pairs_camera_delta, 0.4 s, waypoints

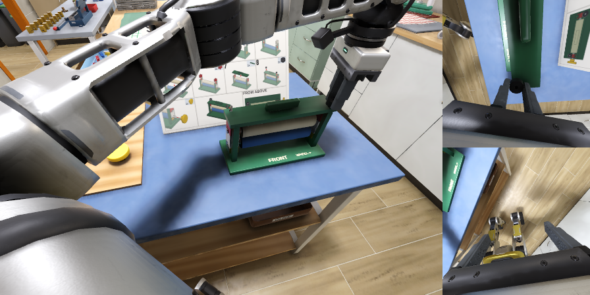R 279 66 143, 0 68 73, 85 39 -36, 110. L 257 -108 437, 1 68 73, 7 -73 68, 26. Base. Head 32 47. Camera 1269, 0 -68 -73

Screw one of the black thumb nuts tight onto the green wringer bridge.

L: position x=+0 y=+0 z=+0 rotation rx=+0.6 ry=+28.2 rz=+30.4 grip=-13 | base forward=+0 left=+0 turn_left=+0.0
